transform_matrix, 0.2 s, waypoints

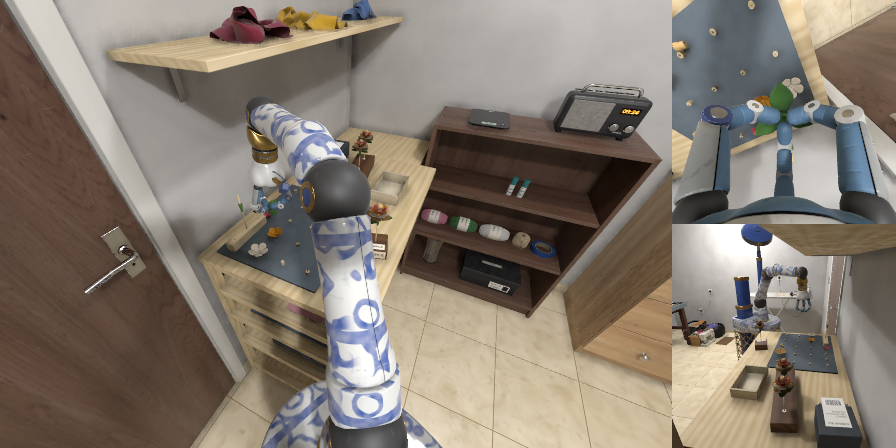R 586 -129 1056, 5 11 -99, 51 85 12, 8, tips 0 -14 133, 11 6 132, -8 6 133. Base. Camera 5 97 1504, 60 -48 -65, -62 -78 0
matrix: -0.860 0.508 0.053 0.586 0.511 0.853 0.106 -0.129 0.008 0.118 -0.993 1.056; gripper: 0.008; thumb: 0.000 -0.014 0.133; index: 0.011 0.006 0.132; middle: -0.008 0.006 0.133
base: 0.000 0.000 0.000

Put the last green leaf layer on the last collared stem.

matrix: -0.860 0.508 0.053 0.587 0.511 0.853 0.106 -0.128 0.009 0.118 -0.993 1.055; gripper: 0.000; thumb: 0.000 -0.010 0.130; index: 0.008 0.004 0.130; middle: -0.007 0.004 0.132
base: 0.014 0.009 -0.013
